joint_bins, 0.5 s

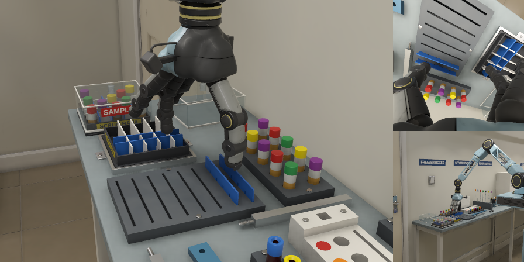R joints 21 50 33 108 -43 36 -71, 693 47 78, -1 2 -100, -33 94 2, 130, tips 0 -78 176, 30 125 157, 0 76 178, -30 122 159. Torso joints 591. Camera 439 -536 370, 36 84 -41, 92 -39 1

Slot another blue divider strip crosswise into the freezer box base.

128 130 111 119 145 123 169 220 128 128 128 128 128 128 128 128 128 128 128 128 128
